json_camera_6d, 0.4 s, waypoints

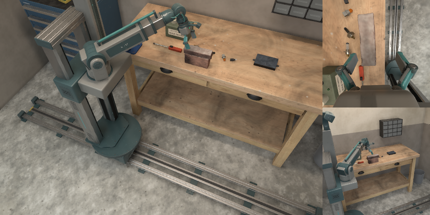R 188 -398 1666, 40 67 63, -41 74 -53, 96. Base. Camera 1291, -5 -60 -80
{"arm": {"position": [0.188, -0.398, 1.666], "rotation": [0.820, 0.053, -0.569, -0.413, 0.743, -0.526], "gripper": 0.096}, "base": [0.000, 0.000, 0.000]}

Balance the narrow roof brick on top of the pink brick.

{"arm": {"position": [0.184, -0.398, 1.665], "rotation": [0.822, 0.054, -0.567, -0.414, 0.741, -0.529], "gripper": 0.096}, "base": [0.000, 0.000, 0.000]}
